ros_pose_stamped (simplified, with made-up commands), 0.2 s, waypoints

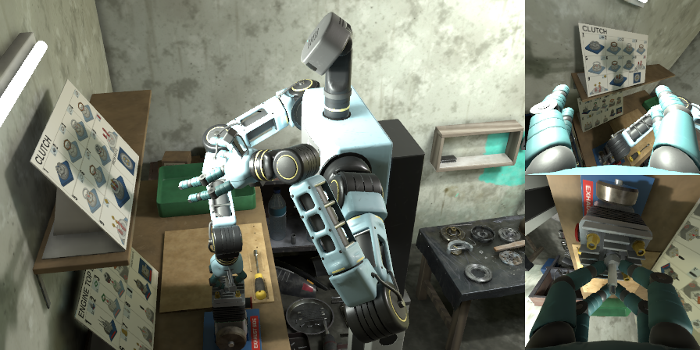R 356 38 226, 3 -38 -93, 100 8 0, 14, tips 18 -15 130, 19 15 131, -19 5 130, -19 -4 130. L 385 204 694, 74 -59 -32, -54 -81 24, 112, tips 19 66 131, 19 -66 131, -19 -66 131, -19 66 131. Base. Camera 399 1167 1305, -11 -83 -55, -99 16 -3
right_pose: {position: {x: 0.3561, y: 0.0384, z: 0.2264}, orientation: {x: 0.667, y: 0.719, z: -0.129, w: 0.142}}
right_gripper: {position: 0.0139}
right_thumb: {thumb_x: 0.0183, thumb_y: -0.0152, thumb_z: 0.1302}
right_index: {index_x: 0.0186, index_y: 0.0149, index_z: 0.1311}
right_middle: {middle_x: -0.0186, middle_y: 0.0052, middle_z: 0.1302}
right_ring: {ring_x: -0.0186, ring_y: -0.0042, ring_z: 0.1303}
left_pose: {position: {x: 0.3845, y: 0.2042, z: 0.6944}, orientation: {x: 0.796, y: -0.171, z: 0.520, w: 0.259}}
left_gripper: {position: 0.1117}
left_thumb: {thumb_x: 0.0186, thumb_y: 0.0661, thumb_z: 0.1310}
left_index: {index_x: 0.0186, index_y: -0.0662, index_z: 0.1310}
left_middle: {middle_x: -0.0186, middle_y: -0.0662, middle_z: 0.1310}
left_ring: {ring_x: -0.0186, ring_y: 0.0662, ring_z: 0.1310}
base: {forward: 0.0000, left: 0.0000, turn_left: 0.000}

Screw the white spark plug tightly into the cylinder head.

right_pose: {position: {x: 0.3559, y: 0.0375, z: 0.2258}, orientation: {x: 0.695, y: 0.693, z: -0.136, w: 0.137}}
right_gripper: {position: 0.0000}
right_thumb: {thumb_x: 0.0183, thumb_y: 0.0108, thumb_z: 0.1162}
right_index: {index_x: 0.0186, index_y: -0.0245, index_z: 0.1045}
right_middle: {middle_x: -0.0186, middle_y: -0.0294, middle_z: 0.1023}
right_ring: {ring_x: -0.0186, ring_y: 0.0304, ring_z: 0.1014}
left_pose: {position: {x: 0.3848, y: 0.2051, z: 0.6945}, orientation: {x: 0.795, y: -0.171, z: 0.521, w: 0.259}}
base: {forward: -0.0002, left: -0.0003, turn_left: 0.000}
